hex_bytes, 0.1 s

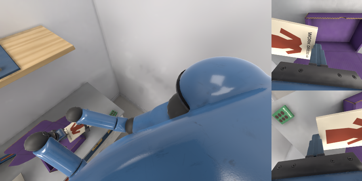R -346 672 188, -15 97 18, -72 1 -69, 0. L -472 670 67, -18 97 17, -72 -1 -70, 0. Base. Head -34 57. Camera 1675, 0 84 54, 100 0 0

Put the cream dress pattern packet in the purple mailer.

800800800800800800FC8800800800800800800FAC7F9827818800800
